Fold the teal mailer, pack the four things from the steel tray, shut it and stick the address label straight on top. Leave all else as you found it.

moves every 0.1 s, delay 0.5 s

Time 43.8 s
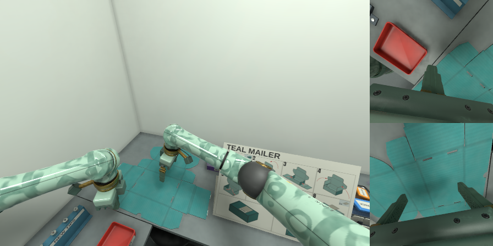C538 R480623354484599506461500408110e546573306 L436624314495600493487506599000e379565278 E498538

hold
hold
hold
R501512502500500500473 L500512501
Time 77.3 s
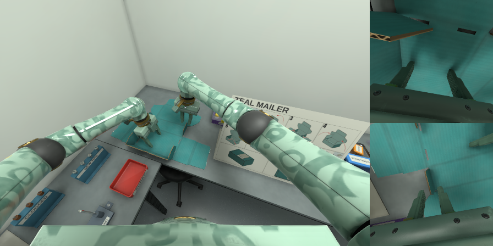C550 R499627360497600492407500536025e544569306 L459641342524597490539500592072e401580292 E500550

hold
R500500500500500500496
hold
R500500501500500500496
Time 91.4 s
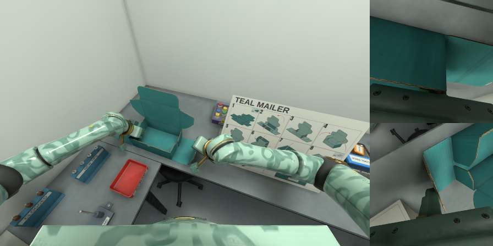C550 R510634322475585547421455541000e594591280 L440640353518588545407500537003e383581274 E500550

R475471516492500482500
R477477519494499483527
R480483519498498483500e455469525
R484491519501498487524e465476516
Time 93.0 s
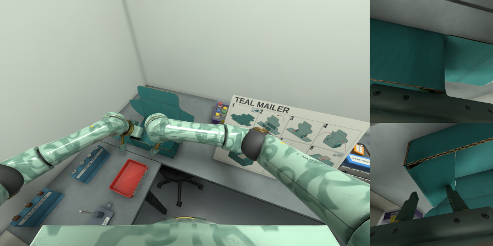C550 R487627338519587546407500537060e548581301 L440640353517588545407500536003e384582274 E500550

R500508503500499499490
R500516504500498499480
R502521502
R504520500500499500488
R504517499
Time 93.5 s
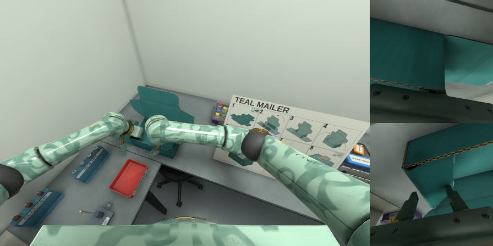C550 R487627338518587547407499537060e548581301 L440640353517588545407500536003e384582274 E500550

R504513499500500500472
R505506498
R503502498
hold
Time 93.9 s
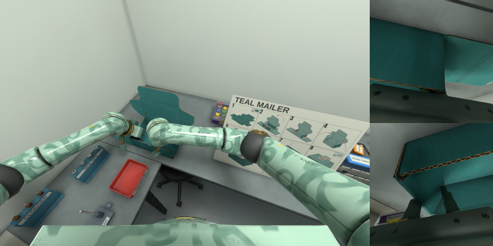C550 R487633339518586547406500535030e549583299 L440640353518588545407500536003e384582274 E500550

hold
hold
R502504500501500500507
R502506500503500499500
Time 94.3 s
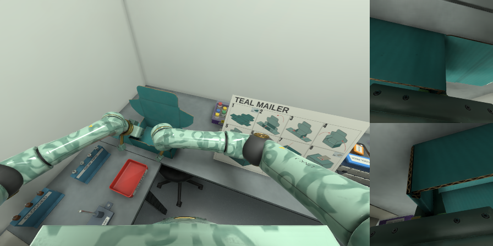C550 R489637338517586547406500535009e551584299 L440640353518588545407500536003e384581274 E500550

R502511500
R501514500
R501515500
R502515500501501499507
R502515500
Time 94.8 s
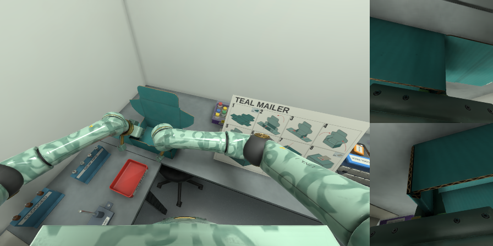C550 R490637338518586548406500535009e551584298 L440640353518588545407500536003e384581274 E500550

R502515501503501498510
R503514501503501497500
R504514501502502495500
R504514501502502493500
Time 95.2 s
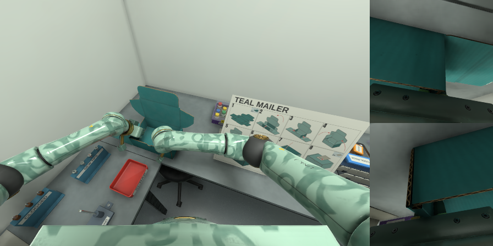C550 R489639339517586548406500535010e550585298 L440640353518588545407500537003e384582274 E500550

R504515501503502493500
hold
R502514502504502496497
R501509502505501499500
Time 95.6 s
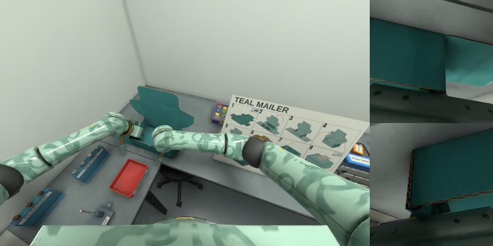C550 R489639338518587546406501535020e550585298 L440640353518588545407500537003e384582274 E500550

R500504503506500502500e505500501
R501503503506500501500
R502503502
R502504502504501498500
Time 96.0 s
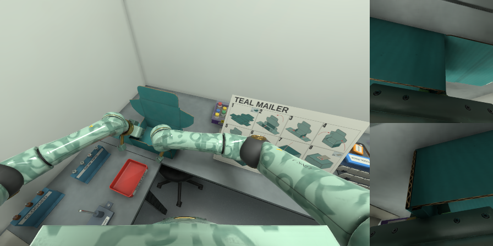C550 R490640338521587545406504535020e548585298 L440640354518588545407500537003e383582275 E500550

hold
hold
hold
R502505501502500499483
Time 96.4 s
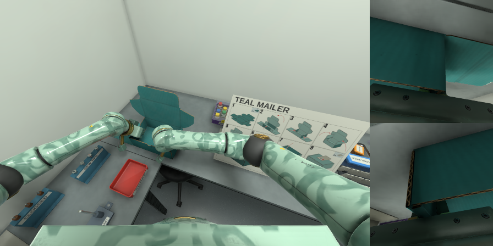C550 R490639338517586547406500535017e551585298 L440640353518588545407500536003e384581274 E500550

hold
R501505501
hold
L502503499501500500523
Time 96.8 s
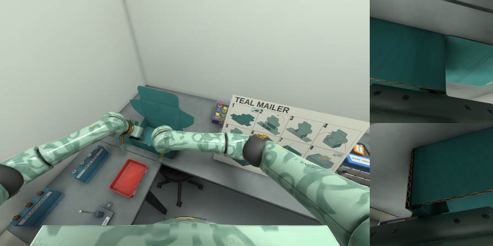C550 R490639338518586548406500535017e550585298 L440640353518588545407500536003e384581274 E500550

hold
hold
hold
L501492500
L501473500
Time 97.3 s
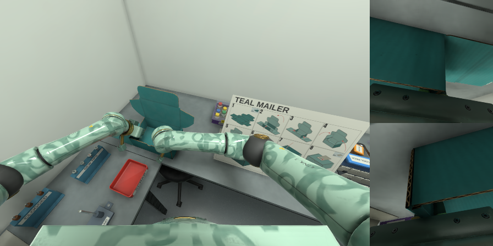C550 R490639338518586548406500535009e551585298 L440640353518588545407500536004e384582274 E500550

L497457503500500501500
L491453505498499502500
R508505496502501499500 L481468509496499503485
R519505488502502499500 L468493514494498505500
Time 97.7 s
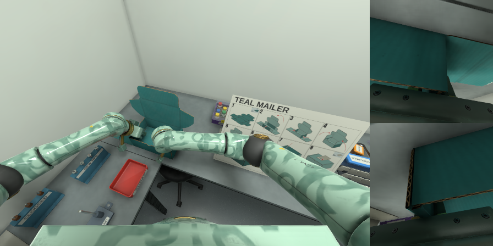C550 R490639338518586548406500535009e551585298 L440639353518588545407500537026e383581274 E500550

R530505480502503499500 L463516515493498506488
R537505476502503498500 L467529513494498506500
R537505476502503498500e532508491 L477534509495498505500
R533505478502502498500 L487533505
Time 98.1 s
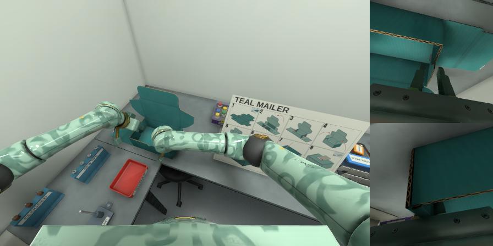C550 R490639338518586548406500535009e551585298 L438623354516588544407499536025e380574277 E500550

R525505484 L495528502
R514505491 L498520500
L500512500
R503505500502500498500
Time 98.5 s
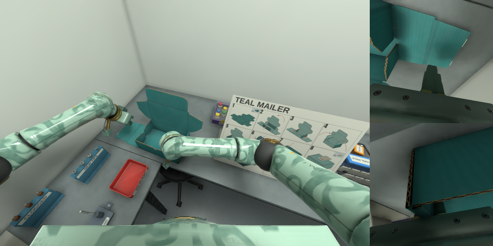C550 R501639330519586547408499539009e564589295 L424630359508593536406495534000e382574279 E500550

hold
hold
L505501501
L509500501500501500500
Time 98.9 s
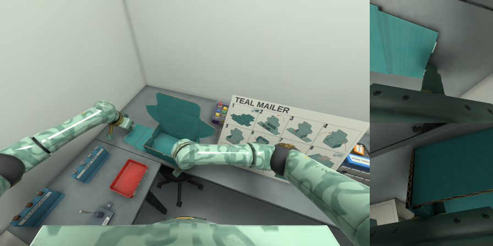C550 R509639324520586547409499541009e570590293 L422641361506594535406494533000e385578279 E500550

L509499501
L506497500
R502505500 L505492499
L505488499499501498500
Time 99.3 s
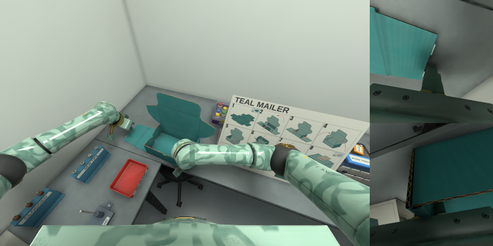C550 R509639324520586547409499541009e570590293 L422641361506594535406494533000e385578279 E500550

L507483498497500493500
L508481497494500488500
L512480495492500484500
L516480494492500482500
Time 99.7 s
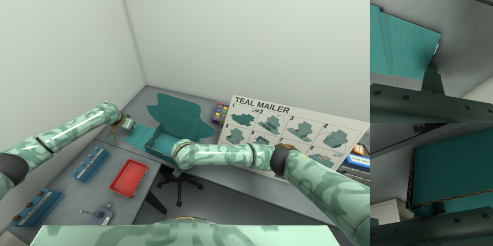C550 R509639324521586547409500541009e570590293 L424640361506594535406493534000e385578279 E500550

L522483491492500481500
L525488489491500481500
L526496489491500481500
L526507489491500482500
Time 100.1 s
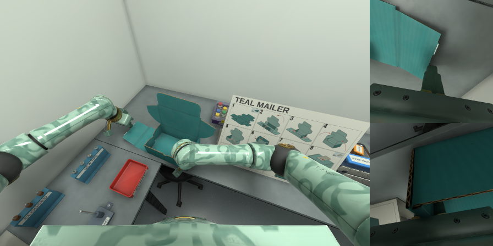C550 R509639324521586547409500541009e570590293 L426632360519594529406508534000e383575280 E500550

L520528491494500489500
L514545494
L510517496502500506500
L512485494506500513500
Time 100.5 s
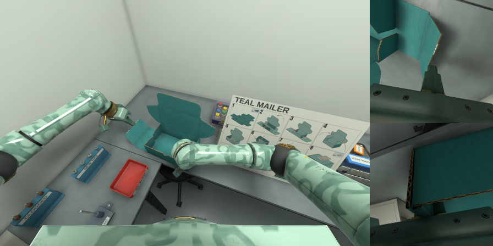C550 R509639324521586547409500541009e570590293 L433626357542588519412535532000e383574280 E500550

L518467493508500517500
L523467491508500517516
L526470490508500517500
L527473490508500517540
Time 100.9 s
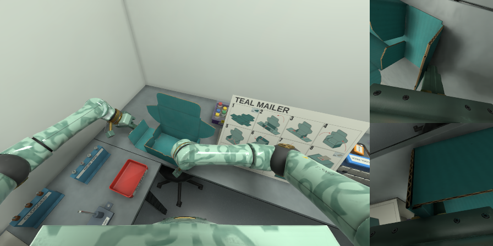C550 R509639324521586547409500541009e570590293 L439636354548586515415542530000e386579279 E500550

L526480492510501515500
L523487494511502511524
L521496495509502505500
L520502495507503499504
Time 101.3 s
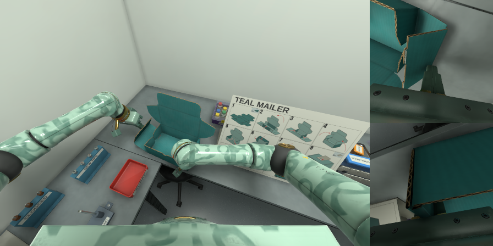C550 R509639324521586546409500542009e570590293 L447623350526593526407516534015e385574282 E500550

L519510494505503496500
L518515492504503496492
L514519494504503496500
L508520496504503496500
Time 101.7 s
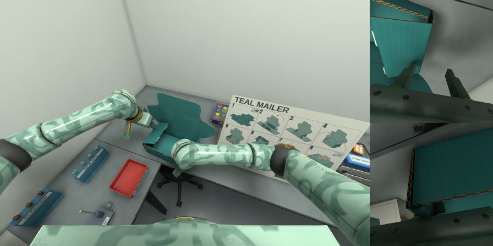C550 R509639324521586546409500542009e570590293 L456618347511592538407496537064e389573287 E500550

L503514498503502497500
hold
hold
hold
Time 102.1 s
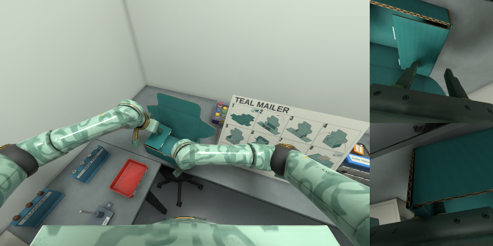C550 R509639324521586547409500541009e570590293 L463623345518588544408499540059e391579285 E500550

R501505501502500499510 L500508500500500501490
R501505501502500499509 L501516501500500501480
R500510501 L500521501
R499514501502501499500 L498526502499500500490
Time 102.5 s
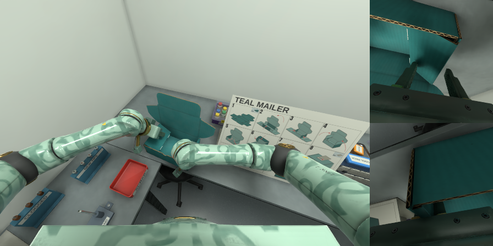C550 R509639324521586547409500541009e570590293 L464626344521586546409500542060e390581282 E500550

R500515500 L497523505499500499488
L496515503500501499490
R501508501 L495507503500500500472
R501503501 L495503503
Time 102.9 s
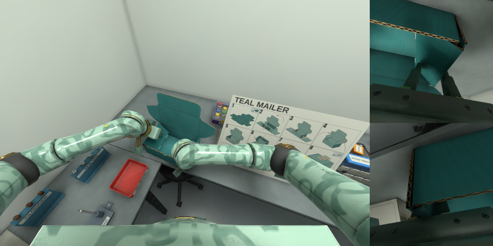C550 R509639325520586547409499541018e569590294 L464632344520587546409499542032e391582282 E500550

R501502502
hold
L500500500
hold
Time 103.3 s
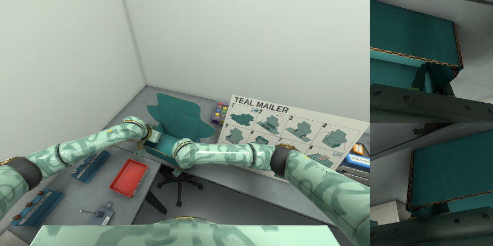C550 R509640324519587545409499541018e570590293 L462636345521586546409500542012e391584280 E500550

R500505501503501498500
hold
hold
R500505500
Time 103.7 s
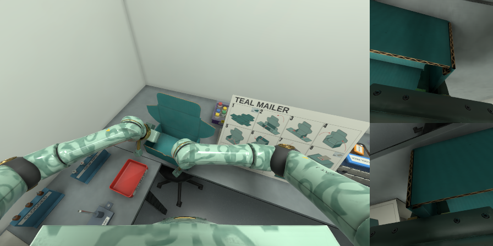C550 R509639324520586546409499541018e570590293 L462636345521587545409500542009e390584280 E500550

hold
hold
hold
L500502500502500499507
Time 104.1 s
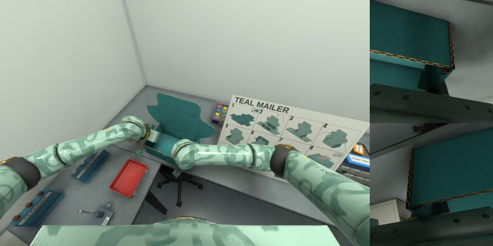C550 R509639324520586547409499541018e570590293 L461636345521587545409500542009e390584280 E500550

L500505500504500499500
L500509500503500499500
L500514500501500500507
L500515499
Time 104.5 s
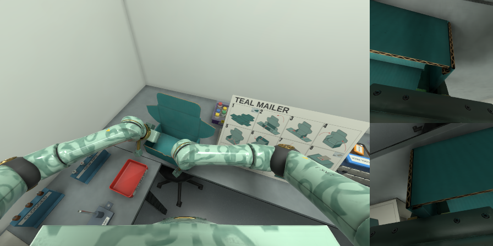C550 R509639324520586547409499541018e570590293 L461636345521587545409500542008e390584280 E500550

L500516500
L500515500
L500513501502501499510
L500513501502500501500
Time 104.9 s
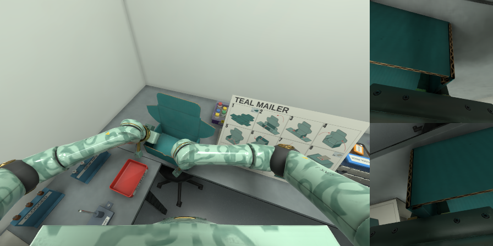C550 R509639324521586547409499542018e569590293 L461637346522584549409500542009e390585278 E500550

L499512502504499502500
L499512502505498503500
L499513502505498503500
hold
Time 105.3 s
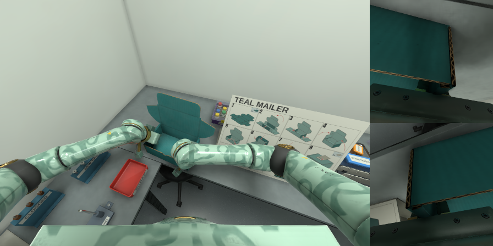C550 R509639325521586547409499542018e569590293 L461639346522586547409500542020e390585279 E500550

R500504501502501498508 L501511501503499499506
R500497501 L503499500502500496500e496498498
R500487501502500499500 L503484500500500494500
R499470500498500501500e500490508 L502469500497500496500
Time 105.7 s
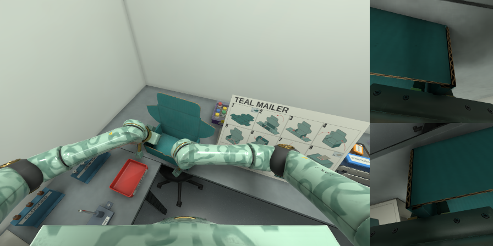C550 R509639325521586547409499542018e569590293 L460639346516586548409494542020e391586279 E500550

R499456498493500503500e502478516 L500459499494500501500
R498450498491500504500e504459527 L500457498491500504500
R498454498490500504500e506447531 L499460499491500505500
R500471498493500503500e505461521 L499474499494500503500
